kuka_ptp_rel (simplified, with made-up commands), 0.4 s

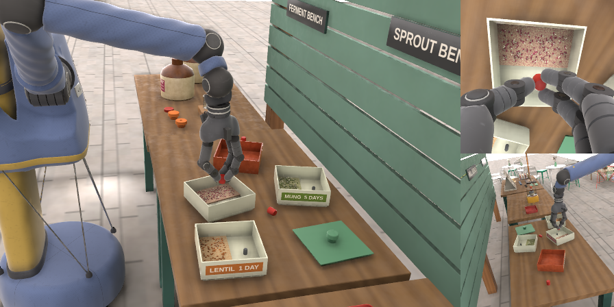R joints 1 126 -10 106 -65 32 93, 559 -719 107, 7 2 -100, 95 30 8, 5, tips 0 -14 176, 15 14 178, -15 12 178. Torso joints 444. Base. Camera 290 -1808 706, 23 87 -43, 97 -24 4

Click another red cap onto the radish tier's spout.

PTP_REL {A1 -1.50, A2 -1.40, A3 -1.18, A4 -2.49, A5 0.78, A6 -0.98, A7 -1.85}
GRIP(0.0)
SET_thumb({thumb_x 0.0, thumb_y 16.6, thumb_z -10.9})
SET_index({index_x 0.0, index_y -13.3, index_z -7.5})
SET_middle({middle_x 0.0, middle_y -13.2, middle_z -7.7})
